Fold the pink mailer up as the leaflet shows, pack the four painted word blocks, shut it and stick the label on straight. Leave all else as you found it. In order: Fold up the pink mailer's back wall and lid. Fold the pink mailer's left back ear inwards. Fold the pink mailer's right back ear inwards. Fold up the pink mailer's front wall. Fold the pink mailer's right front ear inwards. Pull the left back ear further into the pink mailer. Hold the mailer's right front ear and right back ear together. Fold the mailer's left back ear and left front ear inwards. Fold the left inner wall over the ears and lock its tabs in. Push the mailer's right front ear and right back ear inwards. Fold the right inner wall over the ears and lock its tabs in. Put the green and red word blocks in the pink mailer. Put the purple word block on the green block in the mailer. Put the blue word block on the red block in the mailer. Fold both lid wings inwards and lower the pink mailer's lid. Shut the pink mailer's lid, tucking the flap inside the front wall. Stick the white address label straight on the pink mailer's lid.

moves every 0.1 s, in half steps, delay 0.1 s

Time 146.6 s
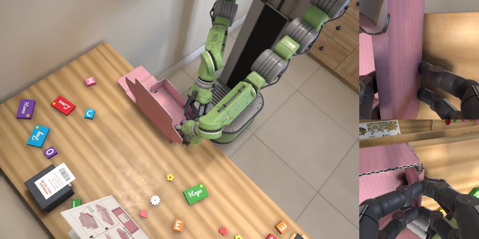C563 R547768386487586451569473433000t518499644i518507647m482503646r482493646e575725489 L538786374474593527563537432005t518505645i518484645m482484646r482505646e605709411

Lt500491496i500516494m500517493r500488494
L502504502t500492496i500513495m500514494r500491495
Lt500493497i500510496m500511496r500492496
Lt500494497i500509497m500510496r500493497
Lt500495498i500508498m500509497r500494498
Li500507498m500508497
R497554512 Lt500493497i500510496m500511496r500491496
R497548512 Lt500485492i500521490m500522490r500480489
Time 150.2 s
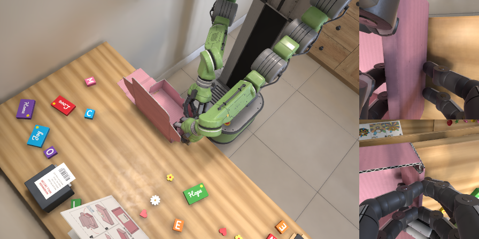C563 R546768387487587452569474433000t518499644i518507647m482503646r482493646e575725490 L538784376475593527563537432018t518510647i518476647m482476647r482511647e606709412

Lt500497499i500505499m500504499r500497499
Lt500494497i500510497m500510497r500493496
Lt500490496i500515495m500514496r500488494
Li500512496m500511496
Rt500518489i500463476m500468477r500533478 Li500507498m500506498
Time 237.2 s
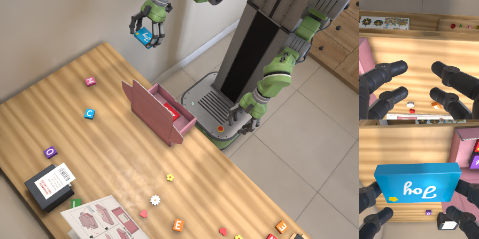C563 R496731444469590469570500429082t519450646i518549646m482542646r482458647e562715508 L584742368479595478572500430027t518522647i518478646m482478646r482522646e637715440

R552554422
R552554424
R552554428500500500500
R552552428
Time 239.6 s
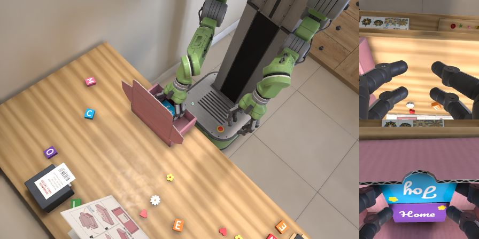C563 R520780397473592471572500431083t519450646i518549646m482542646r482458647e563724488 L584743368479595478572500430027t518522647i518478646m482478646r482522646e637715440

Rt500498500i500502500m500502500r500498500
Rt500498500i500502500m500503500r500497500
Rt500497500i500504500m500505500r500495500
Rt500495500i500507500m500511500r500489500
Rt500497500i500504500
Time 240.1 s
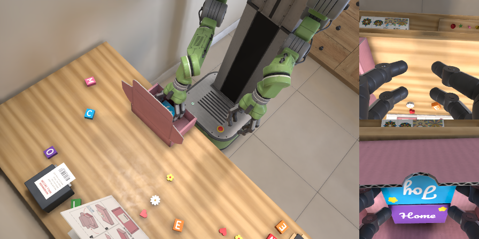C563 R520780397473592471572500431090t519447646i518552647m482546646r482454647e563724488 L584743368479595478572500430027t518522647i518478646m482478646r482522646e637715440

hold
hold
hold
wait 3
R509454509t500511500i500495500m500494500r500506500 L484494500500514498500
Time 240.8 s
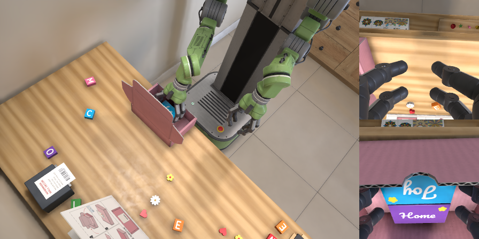C563 R520780397473592471572500431095t519445646i518556647m482555646r482446647e563724488 L584743368479595478572500430027t518522647i518478646m482478646r482522646e637715440

R514412517t500517500i500489500m500488500r500511500 L469490495499530494500
R503398524500490500500t500514500i500488500m500488500r500512500 L461488492501536494500
R483414530504478498500t500505500i500488500m500488500r500512500 L461488494501536494500
R466436534506470495500i500488500m500488500r500512500 L459488495499538494500
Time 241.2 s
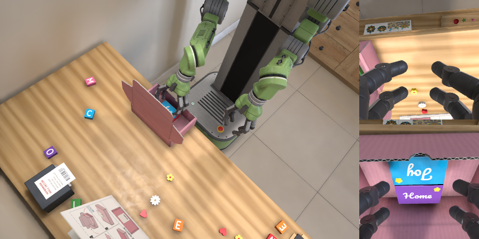C563 R520762402475592469577500436067t519460646i518543647m482542646r482458647e563720491 L576741366478596484554498416027t518522647i518478646m482478646r482522646e632712433

R453458533505464493500t500501500i500488500m500488500r500512500 L459488495499538494500
R449468534505462493500t500506500i500488500m500488500r500512500 L459488493499536494500
R449470532505462493500t500511500i500488500m500488500r500512500 L461488492499536494500
R451470534506462495500t500512500i500490500m500495500r500505500 L463490494501536494500
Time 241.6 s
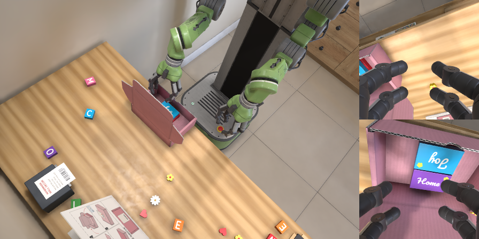C563 R510755408488594467591498459047t519466646i518529647m482527647r482473647e557717492 L568739365479597490529496404027t518522647i518478646m482478646r482522646e625709426

R451472534506462495500t500512500i500495500m500495500r500505500 L463488494501536494500
R453472531506462495500t500502500i500496499m500495499r500505499 L461488494499536494500
R453470529507462493500t500508497i500484495m500482495r500518495 L461488492500536496500
R455470525507462495500t500501500i500499500m500499500r500501500 L461490492500536496500
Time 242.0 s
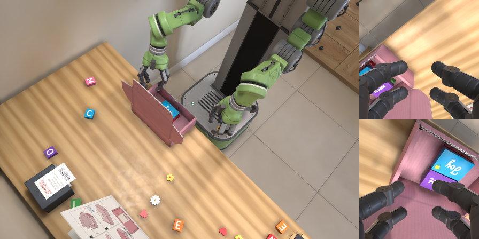C563 R502750414498595469598496482032t519475646i518522646m482521646r482478646e548712490 L561737363482598495506496400027t518522647i518478646m482478646r482522646e618704420

R458472519508462497500t500509498i500491497m500492497r500508497 L461488492499536494500
R465474510508462501500t500500501i500507502m500508502r500493502 L461488494499536494500
R468472504508462503500t500499501m500506502r500494502 L461488494499536494500
R473474497509464505500 L463490494499536494500
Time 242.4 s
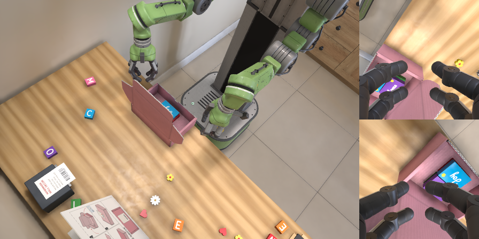C563 R492744417508597476599495514024t519479646i518519646m482519646r482481646e540704485 L551735361486599500476497403027t518522647i518478646m482478646r482522646e610700414

R477474493509464505500 L463488494501536494500
R479474490509464507500 L463488494502536496500
R479474488509464507500 L461488494500538496500
R479474488509462507500 L459490493499538494500
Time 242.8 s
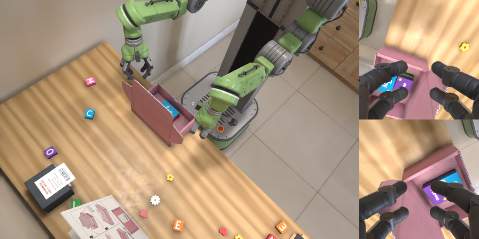C563 R488739415509598484593497536028t519478646i518522646m482522647r482478647e533697478 L544734360491599504454499411027t518522647i518478646m482478646r482522646e601694409

R479474488507462507500 L457490491499534494500
R479476488507464507500 L444496484500530496500
R476478485509464507500 L437500477498524498500
R470484467507468507500 L458500483498514500500
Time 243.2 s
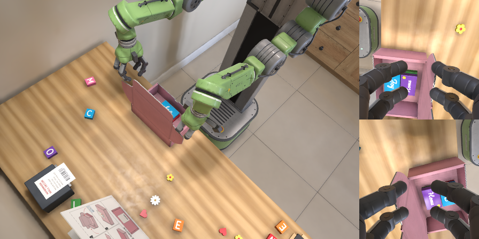C563 R482734412508599494578498562028t519478646i518522646m482522647r482478647e528689471 L531733356497600506432503427028t518522647i518478646m482478646r482522646e590686402

R469490453505474506500 L485498496
R482494466502486504500
R497494488 L504498504
hold
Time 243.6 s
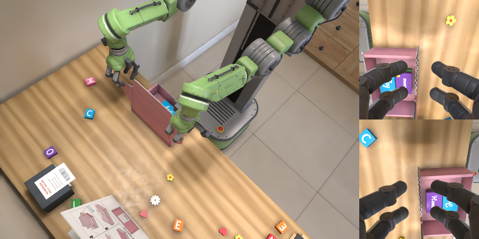C563 R477733405507600498570497571028t519478646i518522646m482522647r482478647e524683464 L529733355497600506431502428028t518522647i518478646m482478646r482522646e589685402

R505498506498500502500
hold
hold
R506526497t500502500i500498500m500497500r500503500e500522496 L502528504500502498500t500497500i500502500m500503500r500498500e498496496
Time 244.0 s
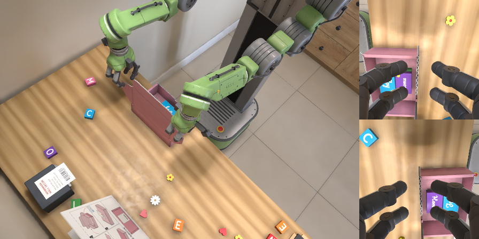C563 R477733405506600497570498572028t519478646i518522646m482522647r482478647e525683464 L529733355496600506431502428028t518522647i518478646m482478646r482522646e589685402

R511552495i500496499m500496499r500505499 L503554506t500497499i500503499m500504499r500497499
R514558496t500509497i500487496m500486495r500514495 L503558508500504500500t500491497i500513496m500513496r500487496
R508540499t500501500i500499500m500498500r500502500 L503540508t500500501i500500501m500501500r500501500
R506522501t500506498i500493498m500492498r500508498 L503520506t500495499i500507498m500507498r500494499
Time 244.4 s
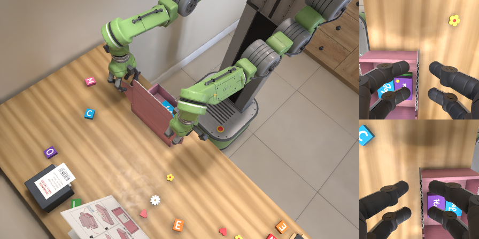C563 R479743404506600497570498572015t519484645i518515644m482513644r482487644e526690464 L529743356497600506429502429014t518516645i518485644m482486644r482515644e589689403

Rt500497502i500505503m500506503r500494503 Lt500503501i500496502m500495502r500504502
Ri500504502
Rt500499502i500501502m500501502r500499502 Lt500500501i500499502m500499502r500501502
Rt500504500i500496500m500496500r500504500 Lt500497501i500504501m500503501r500497501
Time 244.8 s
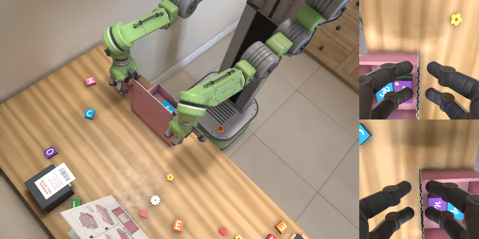C563 R479744404506600497570498571020t519482647i518518647m482517647r482483647e526691464 L529744356497600506429502429019t518518646i518483647m482483646r482518646e589690403

Rt500506500i500495500m500494500r500506500 Lt500496500m500505500
Rt500506500i500495500m500494500r500506500 Lt500495500i500506500m500505500r500495500
Rt500505500i500495500m500495500r500505500 L504498504t500495500i500506500m500505500r500495500
Rt500505500i500495500m500494500r500506500 Lt500496500i500506500m500505500r500495500
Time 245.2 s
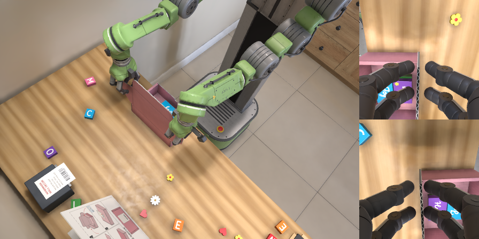C563 R479744404506600497570498571006t519490647i518512647m482511647r482490647e526691464 L529744356497600506429502429006t518511646i518489647m482489647r482513647e589690403

Rt500505500i500495500m500500499r500506500 Lt500495500i500506500m500505500r500495500
Rt500505500i500495500 Lt500495500i500505500m500505500r500495500
R502498504t500504498i500494497m500492497r500507497 Lt500501500i500501499m500504500r500497500
Rt500512493i500480489m500477489r500519489 Lt500492495i500515492m500513493r500487493
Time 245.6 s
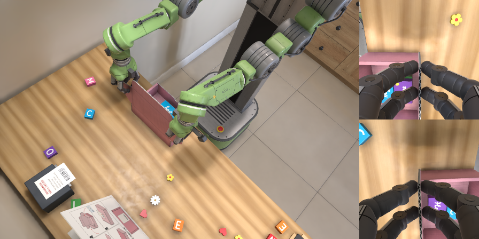C563 R479744404506600497570498571000t519493647i518509648m482511647r482494648e526691464 L529744356497600506429502429000t518508647i518492648m482492647r482509647e589690403

Rt500520487i500469480m500467481r500530480 Lt500483490i500527483m500525484r500475485
Rt500523486i500467478m500465478r500533477 Lt500476486i500534477m500533477r500467478
Lm500531479
Lt500478487
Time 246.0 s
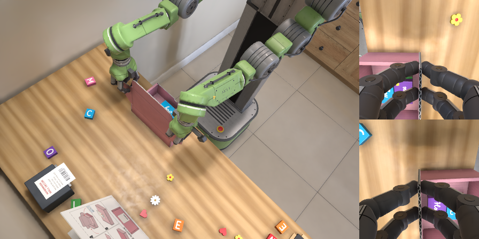C563 R479744404506600497570498571000t519495646i518507646m482507646r482495646e526691464 L529745356497600506429502429000t518507645i518494646m482495646r482507646e589690403

hold
Le491516493
Le491516493
hold
hold
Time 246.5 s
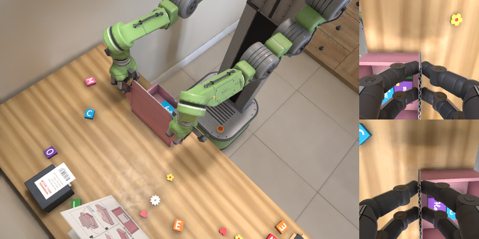C563 R479744404506600497570498571000t519495646i518507646m482507646r482495646e526691464 L529744356497600506429502429000t518507645i518494646m482495646r482507646e589691403

hold
R504496504
L504496504
R504496504
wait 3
R507498507502516500500m500467480e498494496 L507498507500484500500e498514498
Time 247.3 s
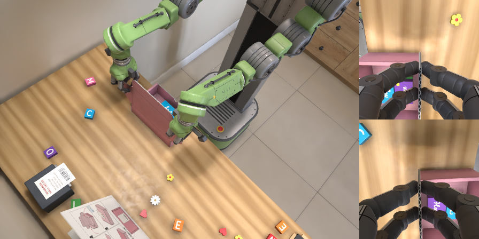C563 R479744404506600497570498571000t519495646i518507646m482507646r482495646e526691464 L529744356497600506429502429000t518507645i518494646m482495646r482507646e589691403

R511498511502530500500e505504506 L509498511500470500500e502516504
R514498513500536500500 L512498513502464500500e504514502
R514496513500536498500e502506504 L512496513502462500500e504504504
R515498512500538498500 L512498513502462500500
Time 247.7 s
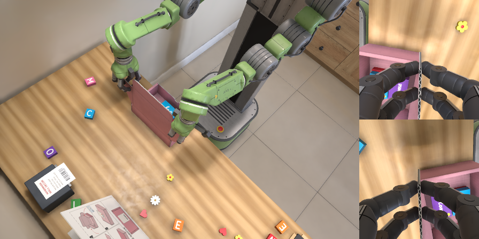C563 R481744405506600496585497553000t519494646i518507646m482508646r482495646e528693466 L531744358496600506448503415000t518507645i518495646m482494646r482507646e591695405

R514500513500538498500 L510498513502462500500i500532479
R515502510500536496500 L510500515504462502500
R513498511500536496500 L510498515504462502500
R515500510498538496500 L510500515504462504500
